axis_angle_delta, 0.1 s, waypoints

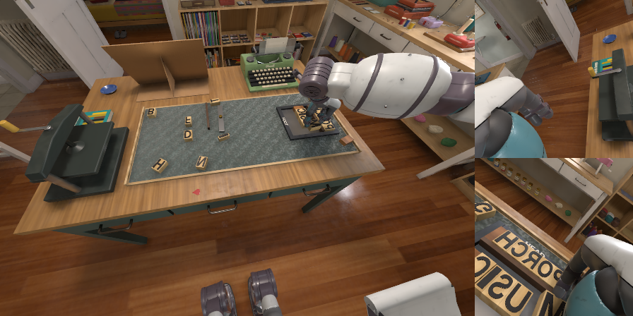R 625 -447 83, 1 1 -100, 6 -100 -1, 27, tips 21 25 153, 22 90 154, 9 55 79. L 370 563 395, 0 1 -100, -88 -48 0, 119, tips 22 14 152, 30 -130 154, 6 -130 154. Base. Camera 220 -16 562, 53 -12 -84, -23 -97 0

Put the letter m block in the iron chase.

right position: 0.3 -1.3 -0.7; rotation: -0.06 0.10 -0.99 6.9; gripper: 1.3; thumb: 0.1 1.2 -0.2; index: 0.2 -1.1 -0.2; middle: 0.0 0.0 0.0
left position: 0.0 0.0 0.0; rotation: 0.47 0.88 0.04 0.1
base: 0.0 0.0 0.0
